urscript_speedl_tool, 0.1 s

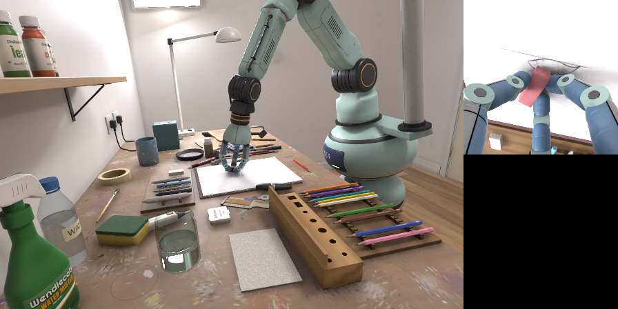R -18 296 794, -21 98 7, -16 3 -99, 15, tips 0 -20 150, 11 7 148, -10 7 148. Base. Camera 328, -2 30 95, 100 7 0

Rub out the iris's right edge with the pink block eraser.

speedl(in_tool([0.025, 0.012, 0.001, 0.00, 0.00, 0.00]), a=5)
rq_move(255)
set_thumb([0.000, 0.000, 0.000])
set_index([0.000, 0.000, 0.000])
set_middle([0.000, 0.000, 0.000])
set_base([0.000, 0.000, 0.00])
